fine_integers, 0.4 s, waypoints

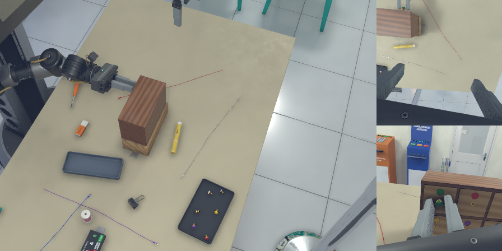R 495 7 149, 99 15 0, 14 -93 34, 18. L 610 167 419, 0 0 -100, 0 100 0, 110. Camera 1050 -713 1388, -22 47 -86, 88 47 3
49465,704,14897,20684,5229,21156,1825,61046,16656,41883,-1,-31399,3,11000

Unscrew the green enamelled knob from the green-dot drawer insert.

49429,698,14938,20570,5253,21259,25,61034,16654,41890,-1,-31403,2,11000
